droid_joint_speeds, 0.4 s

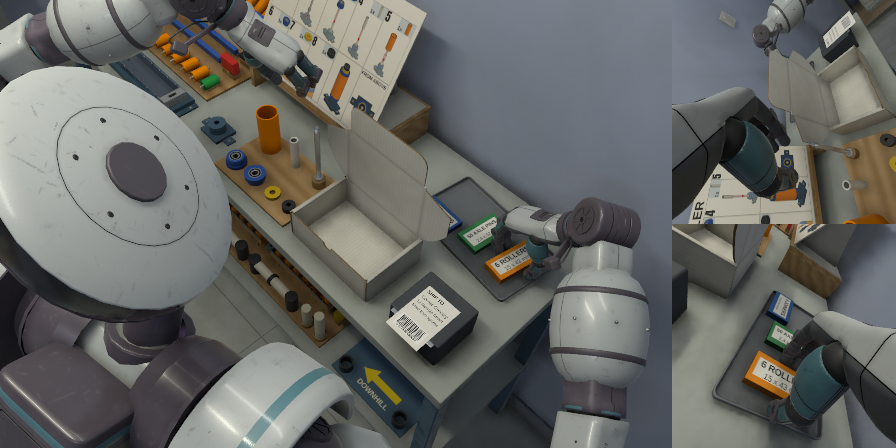R joints 66 42 -26 97 77 -83 -38, 735 -252 880, 0 0 -100, 39 92 0, 58, tips 21 19 153, 30 97 155, 6 97 154. L joints 107 69 -59 120 97 -66 -38, 652 245 1140, 42 6 -91, -16 99 0, 36, tips 21 -30 153, 30 -86 154, 6 -86 154. Torso joints 420. Base. Camera -40 -378 1895, 49 36 -79, 59 -81 0

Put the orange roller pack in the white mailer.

[-0.01, 0.00, 0.00, 0.00, 0.00, 0.01, -0.01, 0.51, 0.000, 0.000, 0.000, 0.000, 0.000, 0.000, 0.000, 0.000, 0.000, 0.00, 0.00, 0.00, 0.00, 0.00, 0.00, 0.00, 0.70, 0.000, 0.000, 0.000, 0.000, 0.000, 0.000, 0.000, 0.000, 0.000, 0.000, 0.000, 0.000, 0.000]
